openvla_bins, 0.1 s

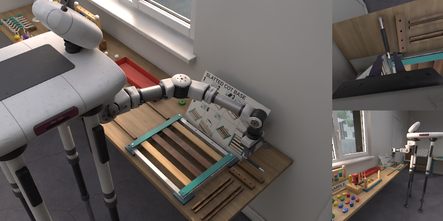R 387 198 1533, 1 74 68, -74 46 -49, 30. Base. Camera 1310, 0 -73 -68

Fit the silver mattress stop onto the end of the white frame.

133 135 127 128 128 128 69 128 128 128
